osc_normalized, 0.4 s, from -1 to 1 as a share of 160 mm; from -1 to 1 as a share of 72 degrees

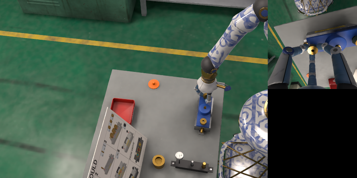R 380 -84 75, -1 0 -100, 67 74 -1, 23, tips 0 -20 147, 19 11 147, -15 8 146. Base. Camera 417 793 1558, 17 -50 -85, -98 -19 -9

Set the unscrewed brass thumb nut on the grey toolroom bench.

[-0.006, 0.012, 0.003, 0.009, 0.001, 0.637, 0.89, 0.000, 0.000, 0.000, 0.003, -0.007, 0.001, 0.000, 0.000, 0.000, 0.000, 0.000, 0.000]
